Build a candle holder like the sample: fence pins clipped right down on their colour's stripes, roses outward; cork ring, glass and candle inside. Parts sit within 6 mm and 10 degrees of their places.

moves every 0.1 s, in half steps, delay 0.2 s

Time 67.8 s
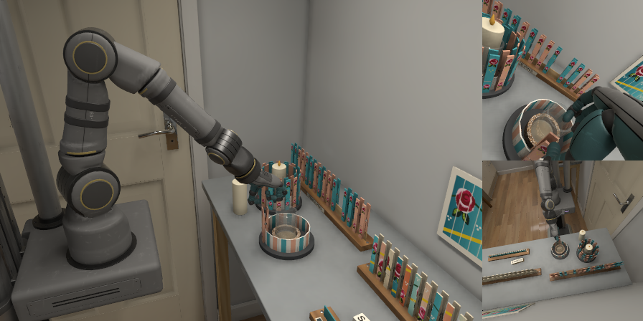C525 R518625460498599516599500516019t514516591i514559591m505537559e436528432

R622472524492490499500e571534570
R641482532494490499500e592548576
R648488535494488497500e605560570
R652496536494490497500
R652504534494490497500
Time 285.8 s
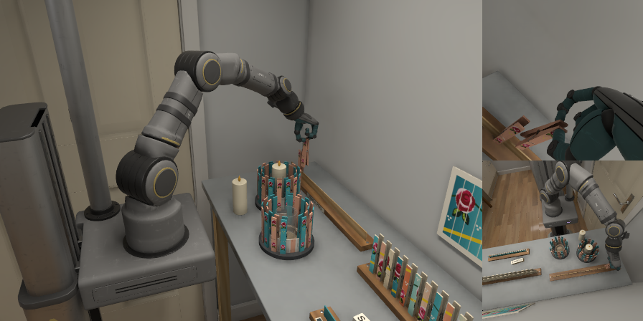C525 R554616537500600500596500528000t515531590i522550591m505538553e479544472

R520470404500568500500
R522468388500580500500i502490494
R524468382498586500500
R522470390498580500500
R516474401498572500500
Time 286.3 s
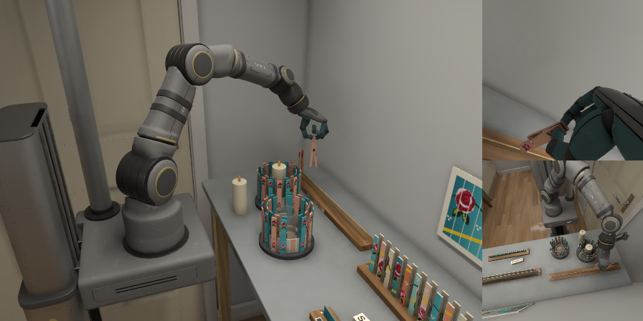C525 R557609520500600501599500490000t516531590i515550591m505538553e475540469

R498480410500562500500
R480484411500558502500
R463486404500558502500
R453486400498560502500
R447488413498558500500
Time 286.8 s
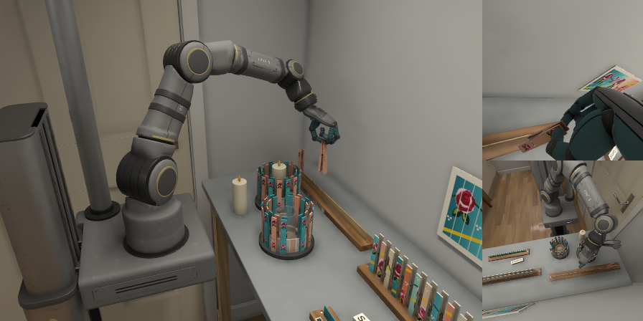C525 R558604500500600501582500443000t516531590i515550591m505538553e474539467

R439492432498552500500
R421496443500556500500
R402500448500562502500
R397502451500562502500
R406504458498556502500
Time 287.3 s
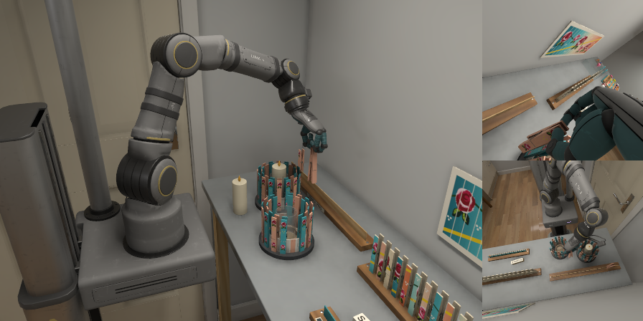C525 R547602484501600500553500415000t516531590i515550591m505538553e468534461

R427508468498542502500
R447512478500528502500
R470510488500516502500
hold
R496502497
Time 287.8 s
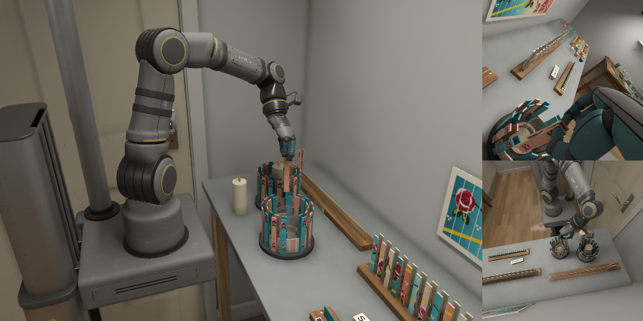C525 R529603476501600500520500402000t516531590i515550591m505538553e463531455

hold
hold
hold
R501502504500498500500
R502506509500496500500
R502516509
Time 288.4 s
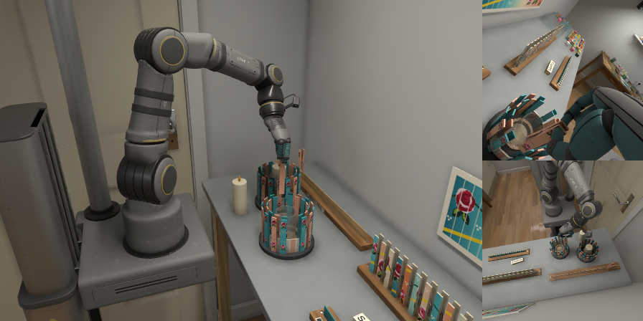C525 R527604475500600500516500401000t516531590i515550591m505538553e463530454

R503526507t501512492
R502544502
R502558500
R500566498
R500568498
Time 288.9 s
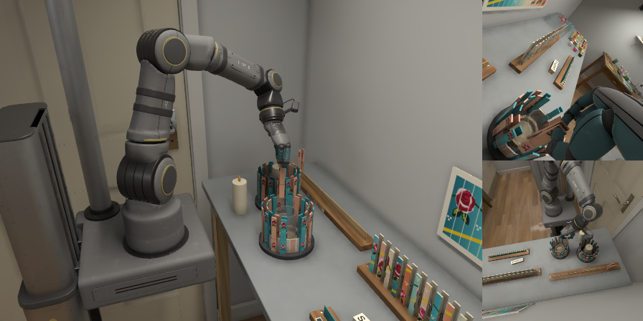C525 R527609477500600500518500402000t516531590i515550591m505538553e464531456

R500566498e506516532
R501562496e506516532
R501556496
R501550496
R503546496
